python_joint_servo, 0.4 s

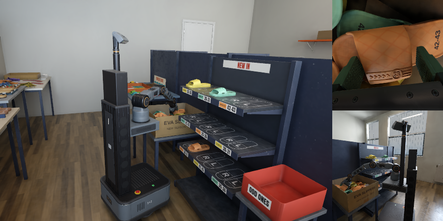R joints -25 75 49 2 25 94, 697 304 687, 45 23 -86, 82 26 50, 94. Torso joints 399. Base. Camera -850 -1455 1375, 61 75 -27, 78 -62 3
arm.servo_j([-0.440, 1.313, 0.855, 0.040, 0.440, 1.646])
arm.gripper.move(0.094)
torso.move(0.399)
base.move(0.000, 0.000, 0.000)

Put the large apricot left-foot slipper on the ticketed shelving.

arm.gripper.move(0.069)
